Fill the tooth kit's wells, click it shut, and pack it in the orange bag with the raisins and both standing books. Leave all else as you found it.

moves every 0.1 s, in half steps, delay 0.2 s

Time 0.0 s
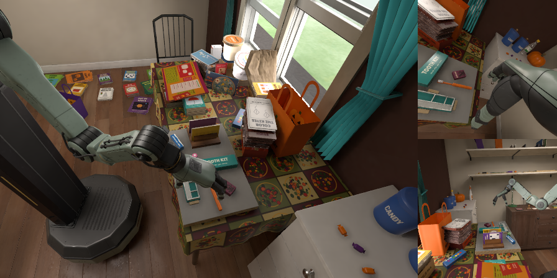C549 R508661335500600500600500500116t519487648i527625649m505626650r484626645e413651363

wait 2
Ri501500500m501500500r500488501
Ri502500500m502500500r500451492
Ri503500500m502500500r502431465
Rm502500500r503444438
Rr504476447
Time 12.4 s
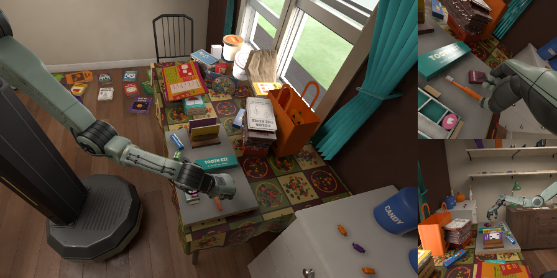C549 R528700348500600500593500537028t519533648i531579649m508580649r487549580e422645365

hold
hold
hold
R501512499
R501526499
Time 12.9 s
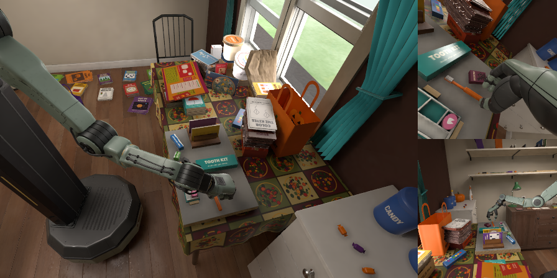C549 R528700349500600500593500536028t519533649i531579649m508580649r487549580e422645365

R501534499
R501534499
R500532500
R497526500
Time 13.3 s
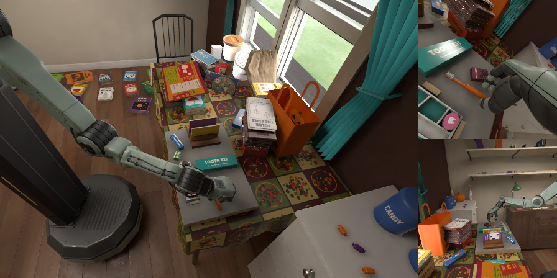C549 R528707348500600500593500536028t519533649i531579649m508580649r487549580e422644365

R497516500
hold
hold
Rt500501500m500499500
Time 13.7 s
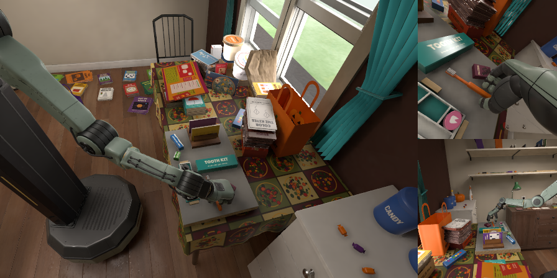C549 R528709348500600500593500536028t520533648i531579649m508580649r487549580e422644365

Rt500504500i500497500m500496500
hold
Rt500504500i500497500m500496500
Rt499505500i500497500m500496500
R501508501i500497501m500496501
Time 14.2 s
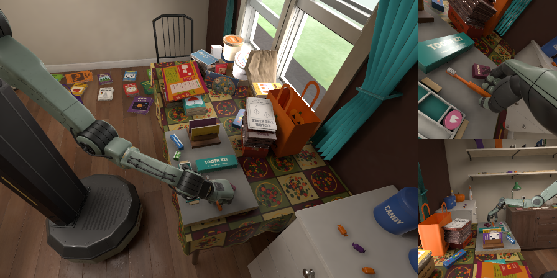C549 R528709348500600500593500536024t520534649i531577649m508576649r487549580e422644365

Rt499506499i500497500m500496500
Rt499508499i500495500m500495500
Ri500495500m500494500
R501508501i500495500m500495500
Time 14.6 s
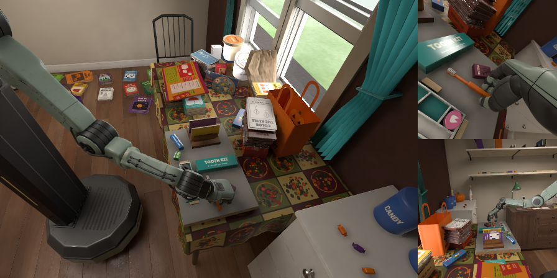C549 R528709348500600500593500536018t520535649i531572650m508570650r487549580e423644365

Rt499509499i500495500m500495500
Rt499505499i500495500m500499500
Ri500494500
Rt500511497i499498499m500497498r500500499
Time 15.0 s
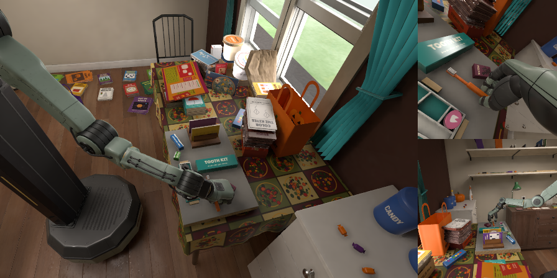C549 R528709348500600500593500536012t520535650i531567650m508565651r487549580e423644365

Rt500517496i499497498m500495498r500500496
Rt501520494i499496497m500493497
Ri499495498r500500496
Rt501519495r500500497
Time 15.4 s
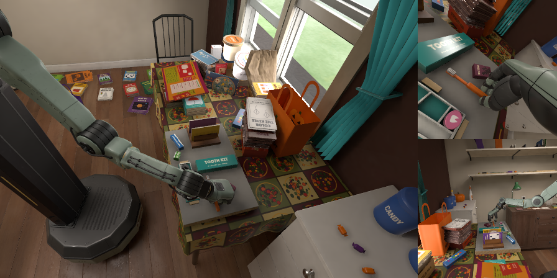C549 R528709348500600500593500536010t520536650i531566650m508564650r487549577e423644365

Ri498494498r500500497
Rr500500497
Rr500501497
R501504501
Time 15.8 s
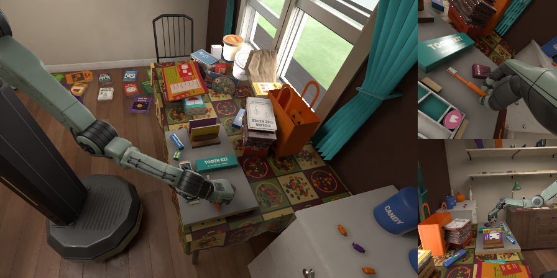C549 R528709348500600500593500536010t520537650i530566650m509564650r487549573e423644365

R501484501r500501497
R500462503
R487448506499502499500
R470452511t501517495m499492496r500501498
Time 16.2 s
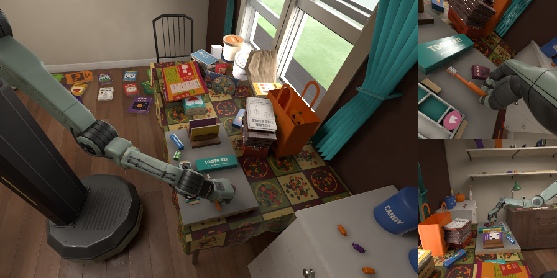C549 R528707348500600500593500536009t520538650i530567650m509565650r487550569e422645365

R448472519500504500500
R430492527501506501500
R416502532501506501500
R406500533501506501500
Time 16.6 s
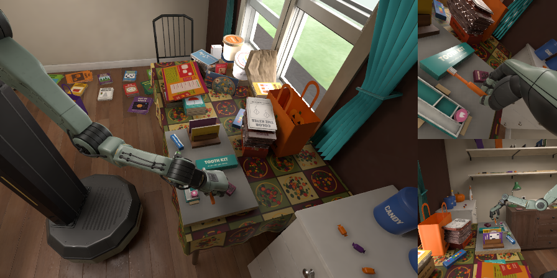C549 R517699352501600500594499533009t520538650i530567650m509565650r487551567e411654370

R409504533501506501500
R432514526500506503500
R458524516
R484530506
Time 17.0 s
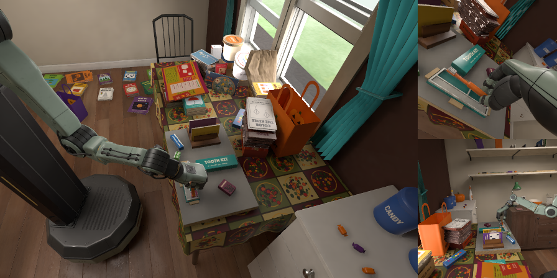C549 R501699358502600500596499529009t520538650i530567650m509565650r487551567e397663375

R496528501501500501500
hold
hold
hold
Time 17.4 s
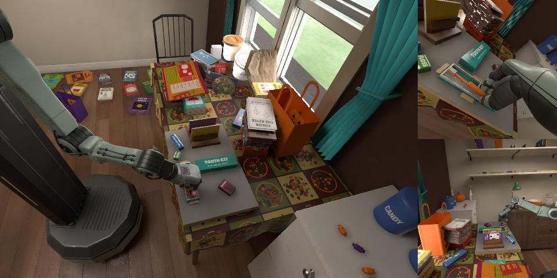C549 R497705359500600500596500528009t520538650i530567650m509565650r487551567e391665378

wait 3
R500500500
hold
hold
R501500499500494500500
R500500497500488500500
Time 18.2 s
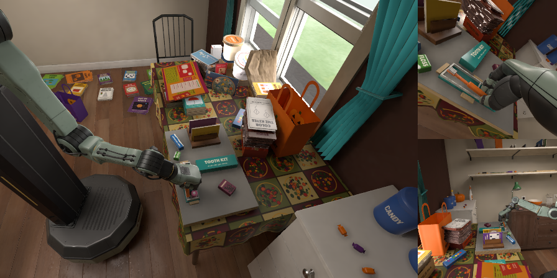C549 R497704359500600500596500528009t520538650i530567650m509565650r487551567e391665378

R500502497500490500500
R499504499500492500500
R500508500
R500510500
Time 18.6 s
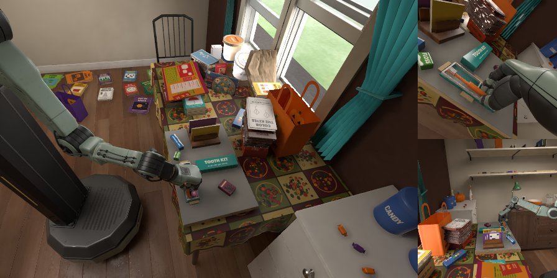C549 R497705359500600500594500534009t520538650i530567650m509565650r487551567e392665377

R499510501
hold
hold
hold
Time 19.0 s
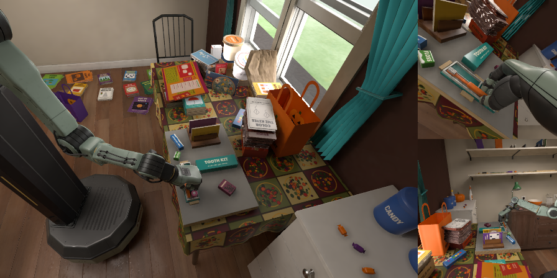C549 R497705359501600500593499536009t520538650i530567650m509564649r487551567e393664377

hold
Rt500509498i500497499m499496499
Rt500499500i500499500m500499500
Ri500501500m500501500
hold
